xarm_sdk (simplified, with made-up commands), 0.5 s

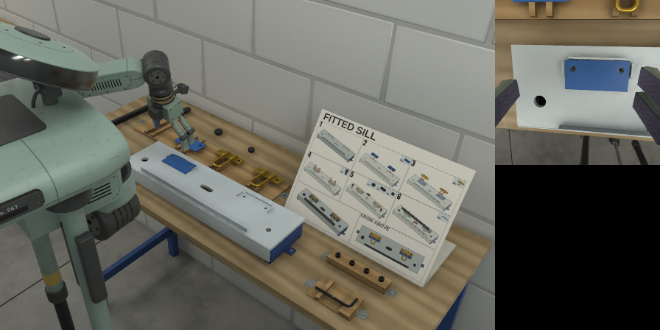R 545 202 152, 21 14 -97, 15 -98 -11, 113. Base. Camera -156 -898 976, 54 60 -59, 75 -67 1
arm.set_servo_cartesian([544.6, 202.0, 151.9, -173.4, -13.3, 7.4])
arm.set_gripper_position(802)
base.move(0.0, 0.0, 0.0)

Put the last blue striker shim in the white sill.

arm.set_servo_cartesian([596.1, 253.6, 122.1, -159.8, -34.8, 1.5])
base.move(-0.1, 0.1, 0.0)
